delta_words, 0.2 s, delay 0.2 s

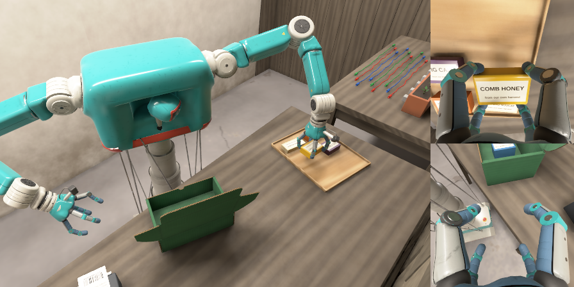R -413 805 540, 70 71 10, -38 49 -78, 91, tips 0 -52 123, 53 0 123, 0 53 123, -53 0 123. L 379 819 866, 2 100 -1, -17 -1 -99, 78, tips 0 49 123, 46 0 123, 0 -42 123, -40 0 123. Base. Camera 1676, -1 67 74, 100 2 0

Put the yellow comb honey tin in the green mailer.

R right 0t500500500i501500500m500500500r500500500 L left 46 up 49 near 49 cw 11 close 15t500486499i474499495m502523494r520499495 B500500500
